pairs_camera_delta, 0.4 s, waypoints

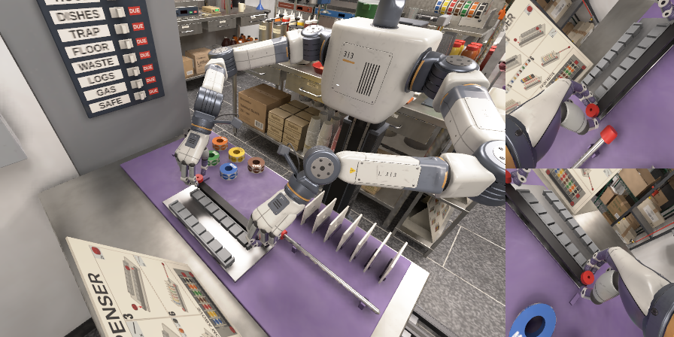R -164 25 745, -4 75 66, -45 58 -68, 33, tips 15 23 124, 24 70 125, 7 70 125, -10 40 65, -22 39 59. L 31 160 595, -4 76 65, 88 -29 39, 32, tips 15 -23 125, 24 -70 125, 6 -71 126, -10 -40 64, -21 -39 58. Base. Camera 568, 4 -76 -65

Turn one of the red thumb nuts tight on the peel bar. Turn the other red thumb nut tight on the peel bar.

R: position x=+0 y=+0 z=-2 rotation rx=+0.6 ry=-30.6 rz=-26.2 grip=-1 thumb thumb_x=+0 thumb_y=+0 thumb_z=+0 index index_x=+0 index_y=+0 index_z=+0 middle middle_x=+0 middle_y=+0 middle_z=+0 ring ring_x=+0 ring_y=+0 ring_z=+0 little little_x=+0 little_y=+0 little_z=+0 | L: position x=+0 y=+0 z=-1 rotation rx=+1.4 ry=-30.7 rz=-26.4 grip=-1 thumb thumb_x=+0 thumb_y=-1 thumb_z=+0 index index_x=+0 index_y=-1 index_z=+0 middle middle_x=+0 middle_y=+0 middle_z=+0 ring ring_x=+0 ring_y=+0 ring_z=+2 little little_x=+0 little_y=+0 little_z=+1 | base forward=+0 left=+0 turn_left=+0.0
